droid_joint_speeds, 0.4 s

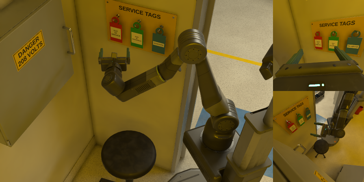R joints -68 33 92 -90 88 -55, 457 380 1232, 93 -36 -3, -36 -93 1, 110. Torso joints 467. Camera -685 728 2167, 65 -26 -71, -37 -93 1

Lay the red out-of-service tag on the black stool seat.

[0.38, 0.58, -0.51, -0.17, 0.37, 0.04, 0.00, 0.000]
